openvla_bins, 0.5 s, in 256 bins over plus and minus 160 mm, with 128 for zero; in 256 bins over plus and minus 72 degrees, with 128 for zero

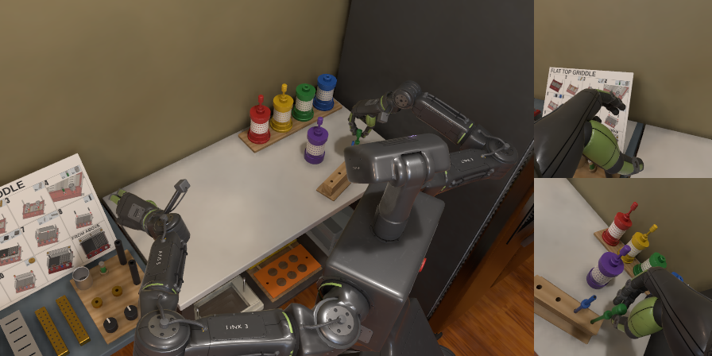R 290 -146 1670, -6 66 75, -82 -46 35, 12, tips 15 31 125, 24 58 126, 7 58 126, -10 40 66, -21 39 60. L -323 64 1336, -13 1 99, 91 39 12, 80, tips 15 1 124, 23 -94 125, 6 -94 125, -10 -40 66, -22 -39 60. Base. Camera 2148, 5 -66 -75

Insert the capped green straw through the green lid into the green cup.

129 118 117 128 129 129 0 129 138 124 127 124 126 127 125 125 128 128 126 128 128 126 128 128 128 128 128 128 214 128 128 128 128 128 128 128 128 128 128 128 128 128 128 128 128 128 128
